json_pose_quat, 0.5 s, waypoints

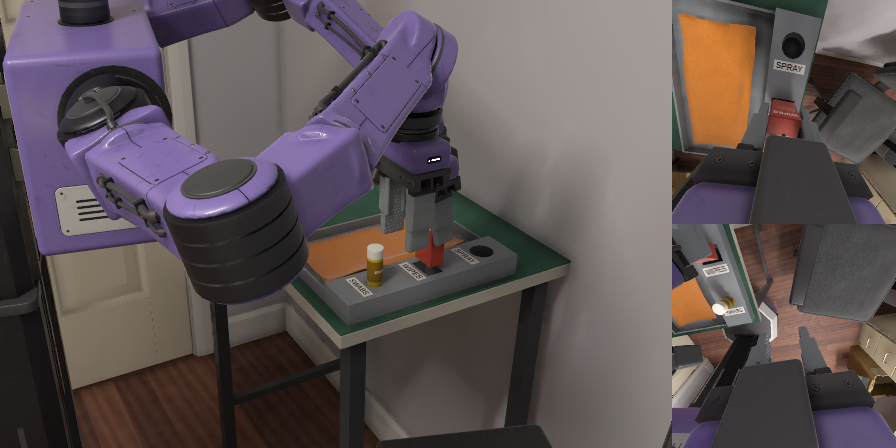R 379 -290 962, 0 0 -100, 21 -98 0, 42. L 482 -144 879, 19 4 -98, 21 -98 0, 42. Base. Camera 69 -1037 1382, 26 85 -46, 96 -29 0
{"right": {"position": [0.379, -0.290, 0.962], "rotation": [0.000, 0.994, 0.107, -0.002], "gripper": 0.042}, "left": {"position": [0.482, -0.144, 0.879], "rotation": [0.010, -0.990, -0.104, -0.098], "gripper": 0.042}, "base": [0.000, 0.000, 0.000]}

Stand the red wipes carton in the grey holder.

{"right": {"position": [0.379, -0.290, 0.961], "rotation": [0.002, 0.995, 0.103, -0.002], "gripper": 0.041}, "left": {"position": [0.481, -0.144, 0.868], "rotation": [0.011, -0.990, -0.098, -0.099], "gripper": 0.032}}
